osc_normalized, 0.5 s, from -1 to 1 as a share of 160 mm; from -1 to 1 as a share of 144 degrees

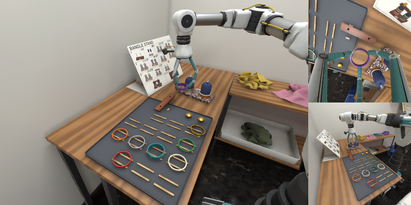R 507 -272 121, -8 1 -100, -15 -99 0, 60, tips 0 -36 199, 32 18 199, -31 18 199. Camera 270 389 485, 42 -71 -56, -85 -52 1

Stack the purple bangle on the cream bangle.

[-0.398, -0.568, 0.085, 0.000, -0.022, -0.002, 0.49, 0.000, 0.000, 0.000, 0.000, 0.000, 0.000, 0.000, 0.000, 0.000]
